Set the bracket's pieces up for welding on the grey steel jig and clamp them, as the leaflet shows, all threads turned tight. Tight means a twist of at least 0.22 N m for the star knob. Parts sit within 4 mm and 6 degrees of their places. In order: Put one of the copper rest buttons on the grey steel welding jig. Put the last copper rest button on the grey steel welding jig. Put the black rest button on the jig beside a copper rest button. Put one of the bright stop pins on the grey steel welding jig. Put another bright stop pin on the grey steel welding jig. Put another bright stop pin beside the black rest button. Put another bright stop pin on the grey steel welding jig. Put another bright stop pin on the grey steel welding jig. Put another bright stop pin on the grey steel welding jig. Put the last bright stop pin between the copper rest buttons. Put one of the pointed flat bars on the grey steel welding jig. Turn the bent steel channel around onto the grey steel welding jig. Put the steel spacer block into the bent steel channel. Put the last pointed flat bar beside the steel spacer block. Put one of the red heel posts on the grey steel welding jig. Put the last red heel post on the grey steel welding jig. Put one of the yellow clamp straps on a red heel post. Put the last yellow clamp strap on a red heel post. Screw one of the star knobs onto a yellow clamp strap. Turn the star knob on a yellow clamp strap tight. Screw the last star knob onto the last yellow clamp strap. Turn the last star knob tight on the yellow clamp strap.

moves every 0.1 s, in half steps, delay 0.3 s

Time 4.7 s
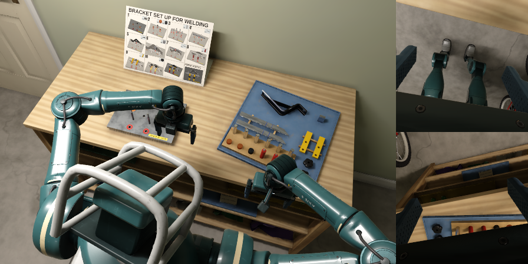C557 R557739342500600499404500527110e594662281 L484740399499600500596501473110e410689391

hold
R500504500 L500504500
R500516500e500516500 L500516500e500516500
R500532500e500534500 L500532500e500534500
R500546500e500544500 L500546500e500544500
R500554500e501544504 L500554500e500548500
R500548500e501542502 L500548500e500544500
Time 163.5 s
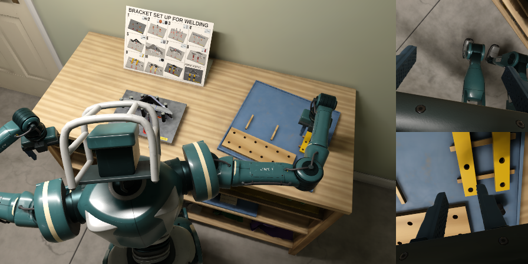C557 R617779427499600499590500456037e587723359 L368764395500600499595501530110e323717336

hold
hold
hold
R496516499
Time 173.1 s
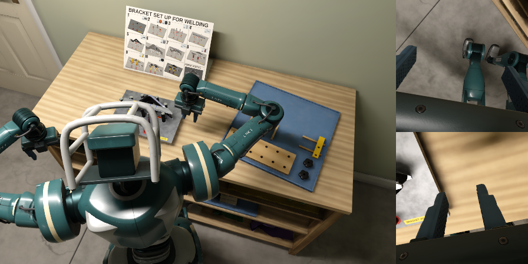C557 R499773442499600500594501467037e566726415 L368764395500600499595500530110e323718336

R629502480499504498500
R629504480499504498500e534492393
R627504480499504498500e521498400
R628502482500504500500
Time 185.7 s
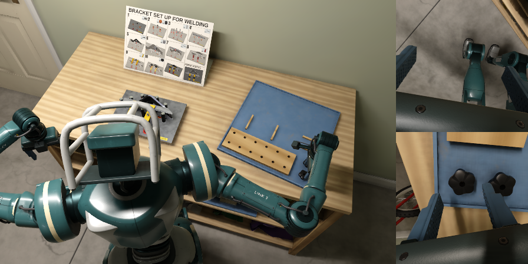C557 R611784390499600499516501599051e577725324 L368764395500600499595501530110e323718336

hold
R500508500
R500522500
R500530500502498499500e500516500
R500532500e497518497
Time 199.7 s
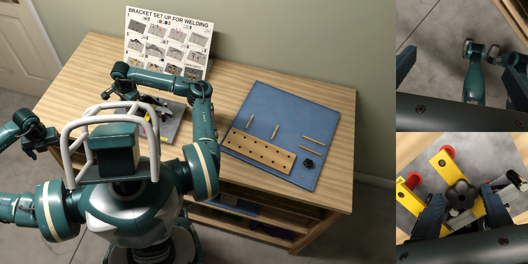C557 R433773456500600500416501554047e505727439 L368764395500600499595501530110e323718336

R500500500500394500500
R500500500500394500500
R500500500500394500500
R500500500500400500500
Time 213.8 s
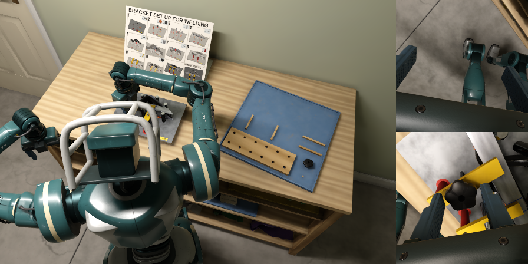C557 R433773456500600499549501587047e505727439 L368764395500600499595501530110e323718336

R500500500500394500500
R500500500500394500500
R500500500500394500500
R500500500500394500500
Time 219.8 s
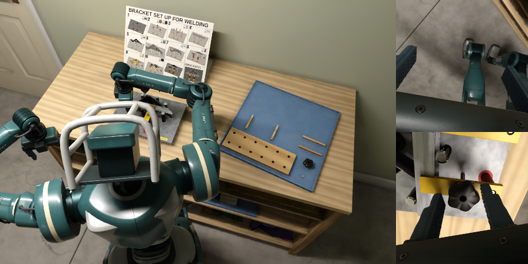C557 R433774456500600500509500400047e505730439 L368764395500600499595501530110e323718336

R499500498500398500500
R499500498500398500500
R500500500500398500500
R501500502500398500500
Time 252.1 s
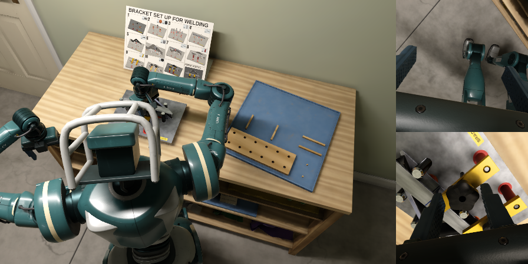C557 R451773450500600500438500422047e524729438 L368764395500600499595501530110e323718336

R500500500500500500460
R500500500500500500460
R500500500500500500460
R500500500500500500490
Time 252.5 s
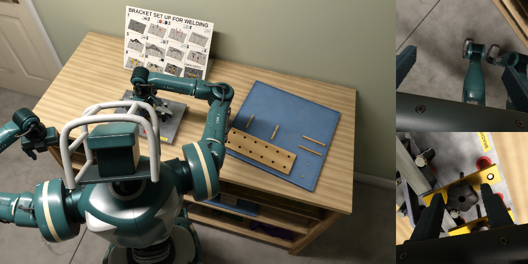C557 R451773450500600500453500412047e524728438 L368764395500600499595501530110e323718336

R500500500500508500490
R500500500500546500490
R500500500500586500500
R500500500500602500500
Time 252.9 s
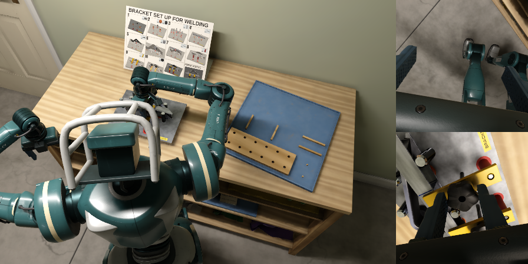C557 R451773450500600500453500412039e524728438 L368764395500600499595501530110e323718336

R500500500500606500500
R500500500500606500500e498498501
R502500499500606500500
R502500499500606500500
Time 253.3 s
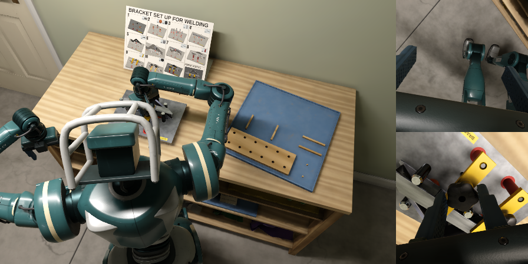C557 R451773450500600500415500448039e524729438 L368764395500600499595501530110e323718336

R502500499500608500500
R502500499500608500500
R502500499500606500500
R502500499500606500500
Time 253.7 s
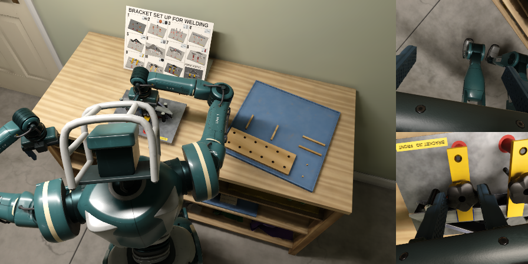C557 R451773450501600500403501525039e524729438 L368764395500600499595501530110e323718336

R504500499500608500500e500498500
R504500499500606500500
R504500499500606500500
R504500499500606500500
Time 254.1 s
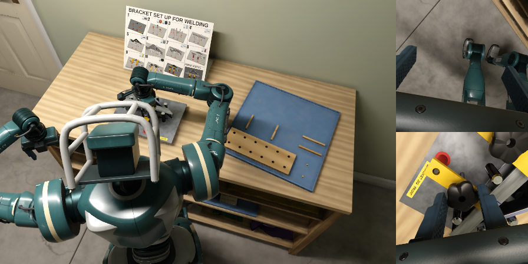C557 R451773450501600500452501588039e524730438 L368764395500600499595501530110e323718336

R503500497500608500500
R503500497500608500500
R503500497498606499500
R503500497498606499500
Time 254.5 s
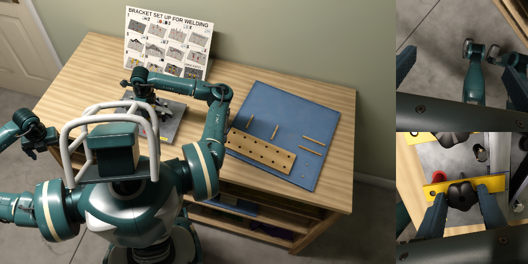C557 R451773450500600499529500596039e524730438 L368764395500600499595501530110e323718336

R503500497498606501500e500498500
R503500497498606501500
R501500498498608501500
R501500498498608501500
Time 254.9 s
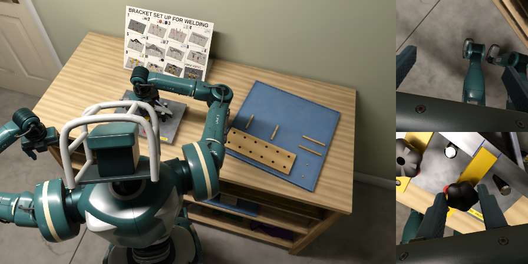C557 R451773450500600500590500544039e524731438 L368764395500600499595501530110e323718336

R501500498498606501500
R501500498500606500500
R501500498500606500500
R501500498500606500500
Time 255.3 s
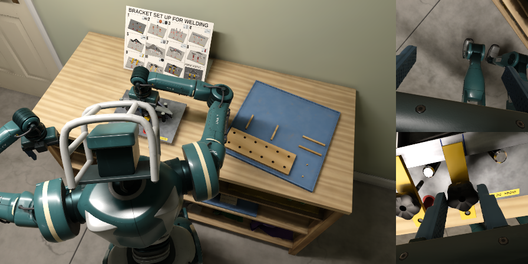C557 R451773450500600500594500466039e524731438 L368764395500600499595501530110e323718336

R499500498500600500500e500500500
R499500498500562500500
R499500498500522500500
hold
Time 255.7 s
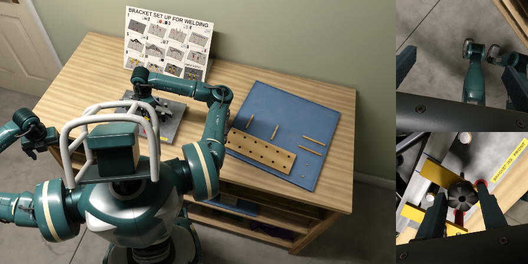C557 R451773450500600500541500409039e524732437 L368764395500600499595501530110e323718336

hold
R499500498500500500510
R499500498500500500508
hold
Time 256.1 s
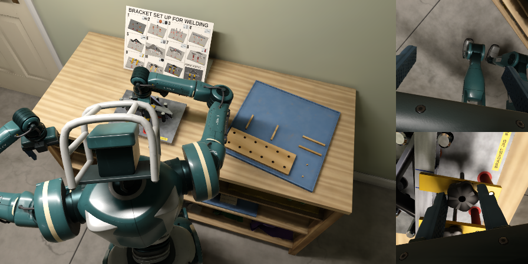C557 R451773450500600500514500401039e524732437 L368764395500600499595501530110e323718336

hold
R500500500500492500500
R500500500500454500500
R500500500500414500500
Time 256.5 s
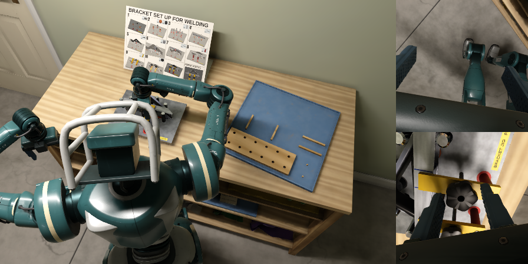C557 R451773450500600500514500401047e524732437 L368764395500600499595501530110e323718336

R501500502500398500500
R500500500500394500500
R500500500500394500500
R500500500500394500500
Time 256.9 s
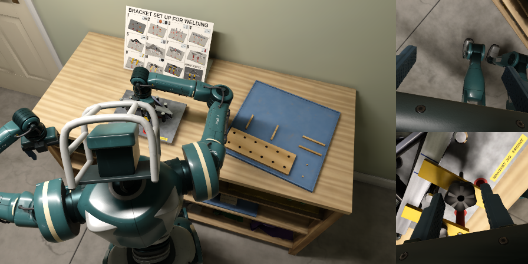C557 R451773450500600499554499416047e524731438 L368764395500600499595501530110e323718336

R500500500500394500500
R500500500500392500500
R500500500498392501500
R500500500498394501500
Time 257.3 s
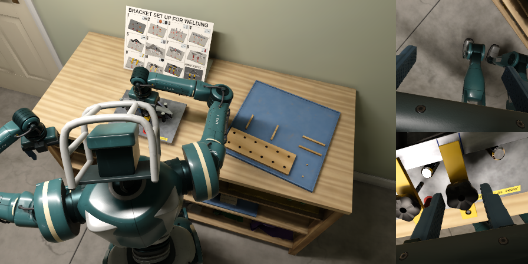C557 R451773450501600499598499480047e524731438 L368764395500600499595501530110e323718336

R500500500501394502500
R500500500501394502500
R502500499500394500500
R500500500500392500500
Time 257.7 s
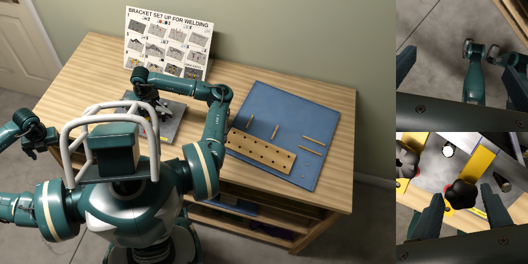C557 R451774450501600499582500557047e524730438 L368764395500600499595501530110e323718336

R500500500500392500500
R500500500500394500500
R500500500500394500500
R500500500500394500500
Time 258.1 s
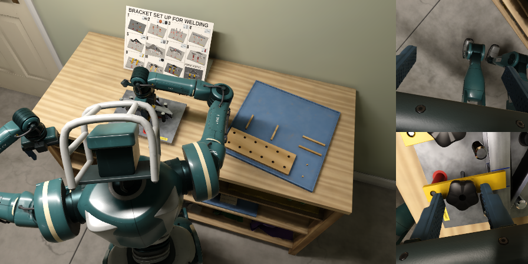C557 R451774450501600499514501599047e524730438 L368764395500600499595501530110e323718336

R500500500500394500500
R500500500500394500500
R500500500500392500500
R500500500500394500500
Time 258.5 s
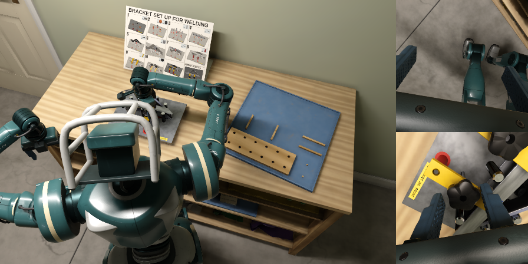C557 R451774450501600500439501579047e524729438 L368764395500600499595501530110e323718336

R500500500500394500500
R500500500500394500500
R500500500500394500500
R500500500500394500500
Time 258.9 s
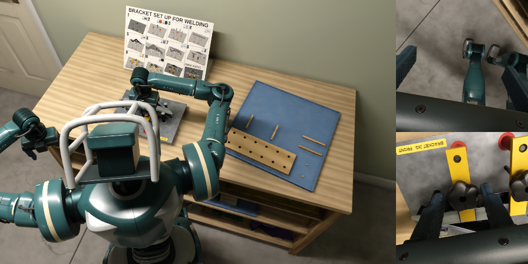C557 R451774450501600500401501510047e524729438 L368764395500600499595501530110e323718336

R500500500500392500500
R500500500500400500500
R500500500500438500500
R500498500500478500500
